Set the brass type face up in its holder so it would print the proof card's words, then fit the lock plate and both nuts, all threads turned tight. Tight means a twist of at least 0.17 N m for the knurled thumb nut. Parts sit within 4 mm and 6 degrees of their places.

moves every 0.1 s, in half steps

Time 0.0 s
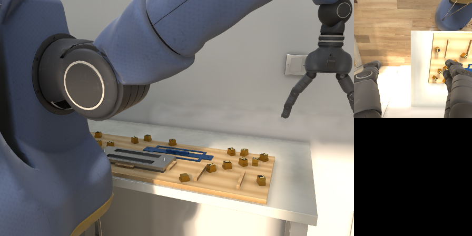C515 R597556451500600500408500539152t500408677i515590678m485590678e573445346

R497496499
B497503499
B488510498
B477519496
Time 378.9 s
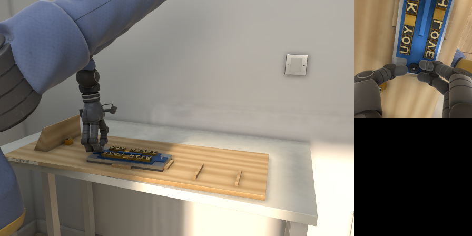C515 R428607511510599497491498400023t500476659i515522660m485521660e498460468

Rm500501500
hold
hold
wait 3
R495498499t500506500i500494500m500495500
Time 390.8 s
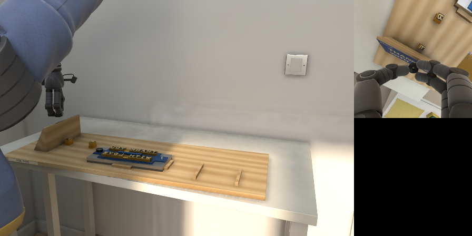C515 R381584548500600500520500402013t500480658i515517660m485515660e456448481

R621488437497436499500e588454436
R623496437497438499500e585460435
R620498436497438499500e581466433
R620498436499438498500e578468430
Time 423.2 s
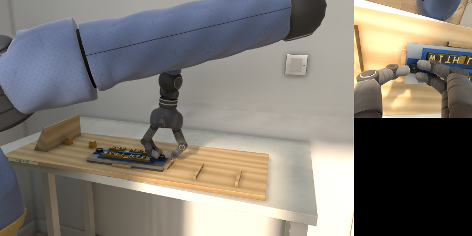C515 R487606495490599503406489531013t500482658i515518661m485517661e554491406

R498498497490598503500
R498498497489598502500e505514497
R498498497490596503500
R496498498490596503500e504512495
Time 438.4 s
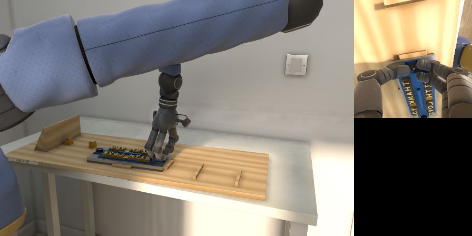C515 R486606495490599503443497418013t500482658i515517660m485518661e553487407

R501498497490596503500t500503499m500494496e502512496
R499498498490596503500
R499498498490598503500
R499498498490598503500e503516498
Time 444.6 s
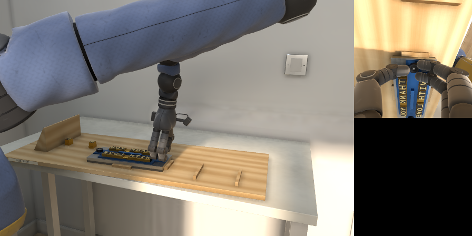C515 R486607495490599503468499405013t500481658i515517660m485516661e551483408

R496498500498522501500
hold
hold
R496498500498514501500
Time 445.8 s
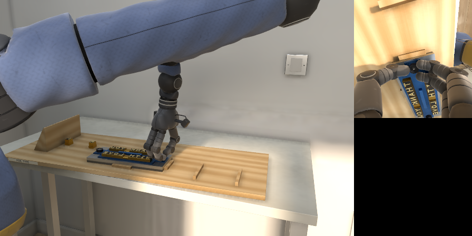C515 R486607495490599502444496417013t500481658i515516660m485517661e552484408

R495498503500504500500
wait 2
Rt500508496i500492495m500490494
Rt500503499i500497499m500496498
Rt500499500i500501500m500501500
R495498503500498500500t500498500i500502500m500502500
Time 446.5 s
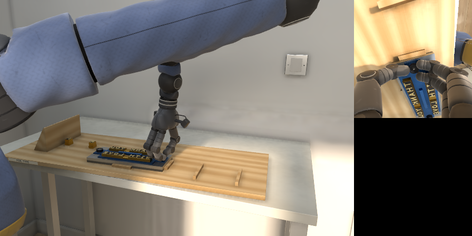C515 R486607495490599502443496418014t500481658i515517660m485518661e551484408

R496496500504472500500t500496500i500504500m500504500
R497496499506442499500t500496500i500504500m500504500
R499496498508428498500t500498500e496490500
R497496499508432498500i500502500
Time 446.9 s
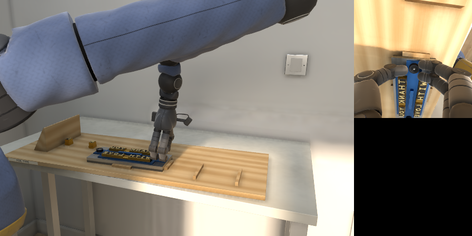C515 R486607496489599503475500403021t500477658i515521660m485522661e551483408

R497496499503458498500t500500501
R498498497502484499500
R497498499
Rm500500499
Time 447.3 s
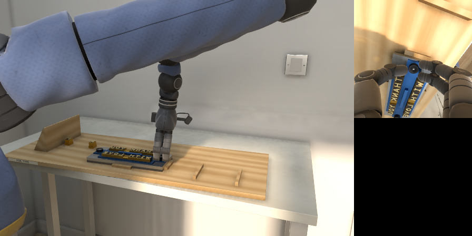C515 R486607495490599503494502400022t500477659i515522660m485522661e551482408

Rt500504500i500495500m500495499
R495498499t500505500m500494500
R493498500500502500500i500495500m500495500
R493498500t500499500i500495500m500495500
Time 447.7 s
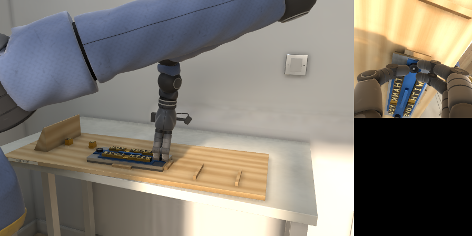C515 R486607495490599503493502400014t500481659i515518661m485517660e551482408

Ri500499500m500499500
Rt500504498i500496498m500496498
Rt500510495i500493496m500493496
Rt500513493i500490494m500490494
Ri500489494
Rt500513493i500488494m500489494
hold
R496498500498512501500
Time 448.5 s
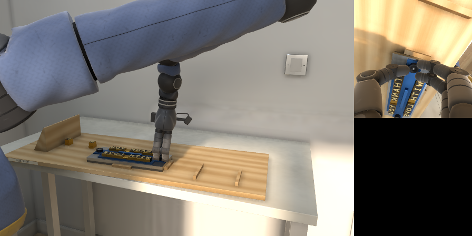C515 R486607495490599503493502400013t500481658i515517661m485516660e551482408

R496498500497528499500
R496498500496546500500
R496498500494556501500e505510497
R496498500495552503500
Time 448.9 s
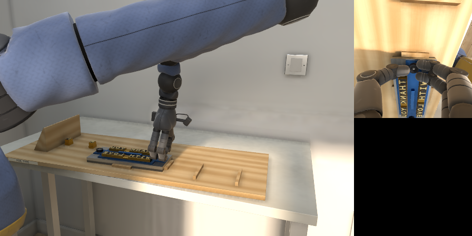C515 R486607495490599503470499405013t500481658i515517661m485517661e551483408

R494498501497540502500
R494498501498522501500
Rm500486493
hold
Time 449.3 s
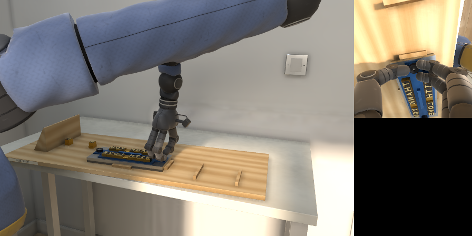C515 R486607495489599503450497414013t500481658i515516661m485518661e552484408

hold
R494498501498516501500
R494498501497526499500
R494498501497520499500
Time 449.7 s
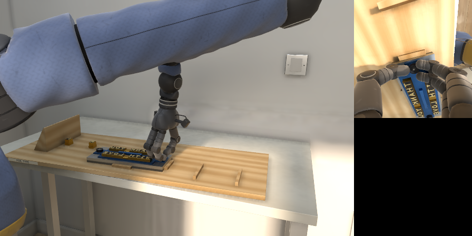C515 R486607495490599503442496419013t500481658i515515661m485518661e552485408

hold
hold
R493498504498516501500e502500499
R493498504498526501500
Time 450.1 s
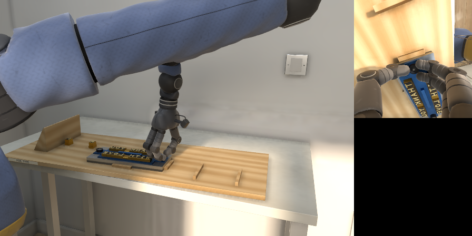C515 R487607495490599502436495424013t500481658i515515661m485519661e552485408

R493498504498520501500
Rt500512495m500484492
R493496504
hold
Rt500509496i500494496m500488494
Rt500503499i500498499m500495498
Rt500499500i500501500m500501500
Rt500498500i500503500m500502500
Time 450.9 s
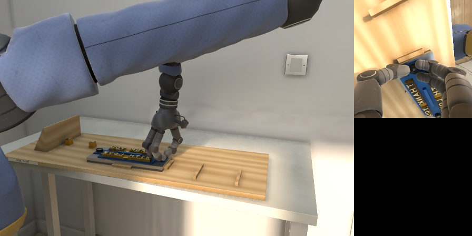C515 R487607495489599503432495427012t500481658i515514661m485519661e552485407

Rt500496500i500504500m500504500
Rt500495500i500506500m500505500
Rt500489500i500517500m500511499
R492484502i500520500m500509499
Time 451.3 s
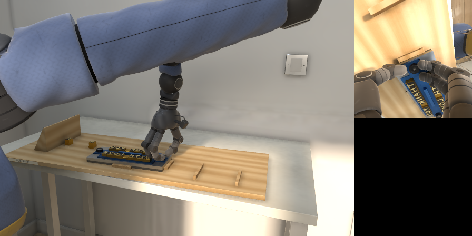C515 R486607496489599503431494427030t500473658i515524660m485527661e552485408

R493472500t500493500
R499452498t500497501i500504500
R507430496501500497500i500498500e494468481
R523410492498500492500e489450476
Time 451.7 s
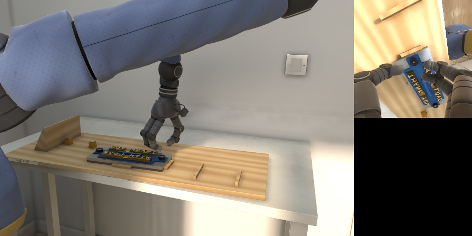C515 R487595495491600503431496427041t500468659i515532660m485531661e551480405

R534402487495500487500e485444478
R537406488495500487500m500499500e481438479
R530420492496500489500e472424484
R516442496t500500499e477440488
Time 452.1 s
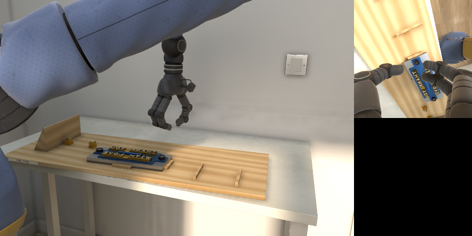C515 R495579493498600501431499428040t500468659i515531660m485531661e547466400

R503462498
R499484498
R497494499499500498500
hold
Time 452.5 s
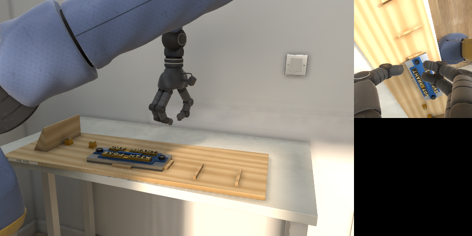C515 R496574493500600500431500428040t500468658i515531660m485530661e545462399

hold
hold
hold
hold
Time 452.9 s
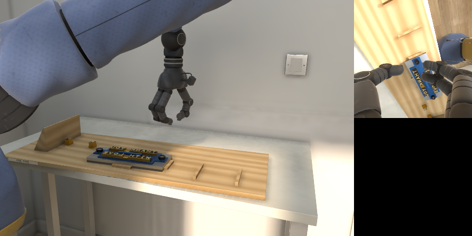C515 R495574493500600500431500428040t500468658i515531660m485530661e545462399

hold
hold
hold
hold
